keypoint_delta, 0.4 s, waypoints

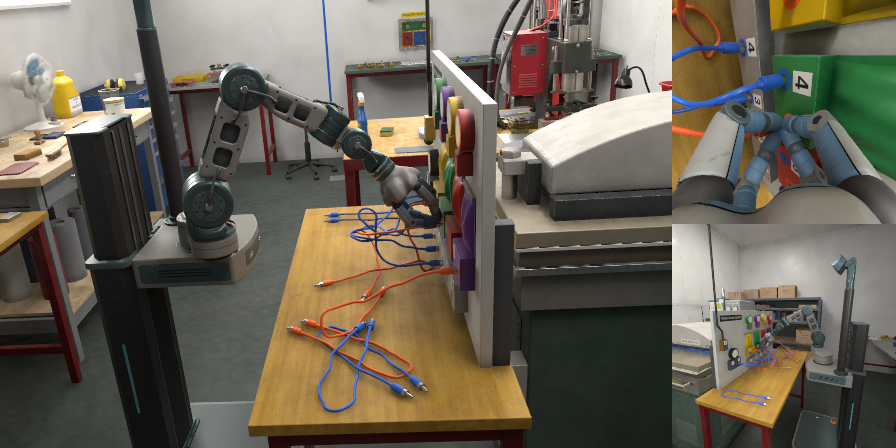R 196 537 1387, 67 74 -4, 48 -48 -74, 3, tips 0 -17 153, 9 0 157, 0 5 156, -17 0 154. Base. Camera 1522, -3 36 93, 100 7 0

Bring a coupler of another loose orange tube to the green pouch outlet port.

R515503497508492499504496505t500531476i449500442m500451441r546499455 B501500500
